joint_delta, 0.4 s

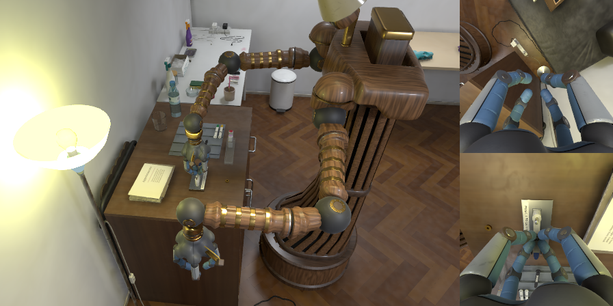R joints -4 90 -102 77 93 -78 123, 623 234 910, -2 0 -100, 75 -66 -1, 11, tips 0 -14 177, 17 1 177, 1 16 177, -16 -1 177. L joints 93 84 -82 87 84 -98 -87, 502 780 1018, 0 0 -100, -17 99 0, 33, tips 0 26 179, 26 0 179, 0 -26 178, -27 0 179. Torso joints 314. Base. Camera 311 1361 2062, 10 -74 -67, -99 -14 0

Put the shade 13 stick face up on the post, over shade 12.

R500500500501499501500525t500486502i511499502m499511502r488501502 L500500500500500500500501t500500500i500500500m500500500r500500500 B500500500
